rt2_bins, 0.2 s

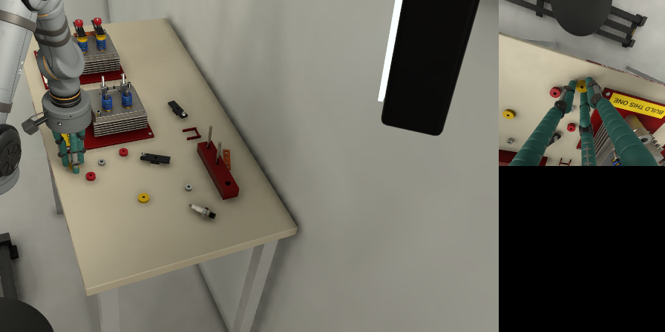R 347 109 865, 0 0 -100, -86 51 0, 24. Base. Camera 224 -830 1808, 40 59 -70, 89 -42 15

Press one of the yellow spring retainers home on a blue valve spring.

0 128 128 133 128 128 128 223 128 128 128
